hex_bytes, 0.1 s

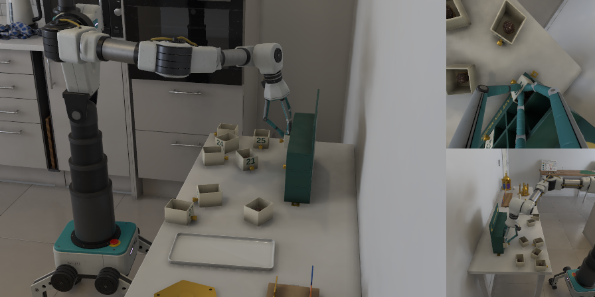R 218 783 1790, 24 97 3, 97 -23 -10, 0, tips 0 -5 197, 2 4 199, -5 3 199. Base. Camera 879, 0 42 91, 100 0 0

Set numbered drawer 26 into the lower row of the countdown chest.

800800800800800800F2780080B7F3800800800800800800800800800
